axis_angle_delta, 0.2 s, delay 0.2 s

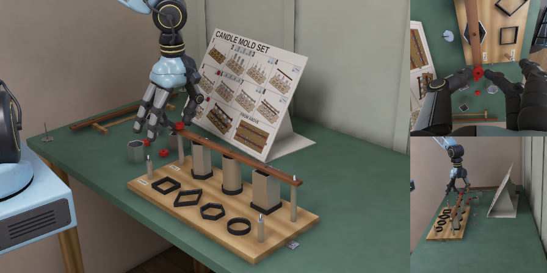R 566 147 147, 1 0 -100, -100 2 -1, 23, tips 0 -25 176, 30 95 176, 0 21 178, -30 102 174. Base. Camera -112 -983 719, 50 75 -43, 82 -57 -5

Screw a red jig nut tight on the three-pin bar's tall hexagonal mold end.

position: 0.0 0.0 0.0; rotation: 0.00 0.00 1.00 32.8; gripper: 3.2; thumb: 0.0 -0.5 0.0; index: 0.0 0.6 -0.2; middle: 0.0 0.4 0.0; ring: 0.0 0.4 -0.2
base: 0.0 0.0 0.0
